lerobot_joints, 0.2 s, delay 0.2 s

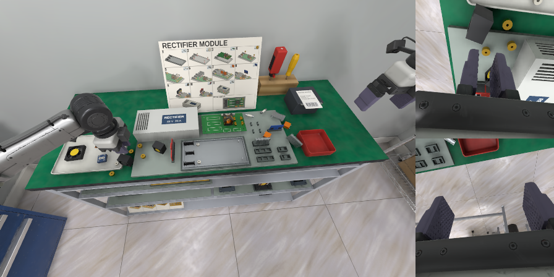R joints 102 68 -82 87 94 -109 20, 506 -495 282, 0 0 -100, 0 -100 0, 94. L joints 82 49 -82 101 85 -92 -42, 532 260 112, 0 0 -100, 100 -7 0, 19. Torso joints 281. Camera 230 -6 588, 55 -5 -84, -9 -100 0
{"right_j1.pos": 101.9, "right_j2.pos": 67.8, "right_j3.pos": -82.4, "right_j4.pos": 86.6, "right_j5.pos": 93.6, "right_j6.pos": -108.7, "right_j7.pos": 19.8, "right_grip.pos": 100, "left_j1.pos": 81.7, "left_j2.pos": 49.0, "left_j3.pos": -82.3, "left_j4.pos": 101.4, "left_j5.pos": 84.8, "left_j6.pos": -92.5, "left_j7.pos": -42.2, "left_grip.pos": 20, "t1.pos": 281.2}

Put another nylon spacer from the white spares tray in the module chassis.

{"right_j1.pos": 101.9, "right_j2.pos": 67.7, "right_j3.pos": -82.4, "right_j4.pos": 86.5, "right_j5.pos": 93.5, "right_j6.pos": -108.8, "right_j7.pos": 19.6, "right_grip.pos": 100, "left_j1.pos": 78.1, "left_j2.pos": 56.8, "left_j3.pos": -81.8, "left_j4.pos": 101.4, "left_j5.pos": 83.3, "left_j6.pos": -89.4, "left_j7.pos": -45.9, "left_grip.pos": 20, "t1.pos": 281.2}
